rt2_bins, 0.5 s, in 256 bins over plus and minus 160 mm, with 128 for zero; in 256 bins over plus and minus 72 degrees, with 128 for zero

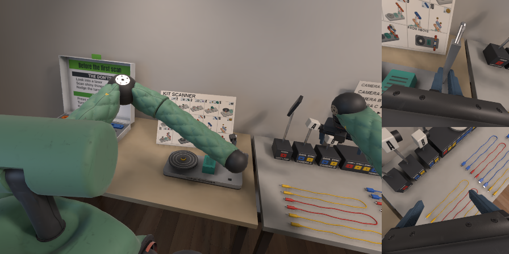R 653 -711 255, 32 -35 -88, -53 -84 14, 110. L 689 -327 99, 86 0 -50, 1 -100 1, 13. Base. Camera -105 -267 679, 85 16 -50, 21 -98 6

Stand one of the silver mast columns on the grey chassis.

0 128 128 128 128 128 128 0 128 128 119 128 128 128 236 128 128 128
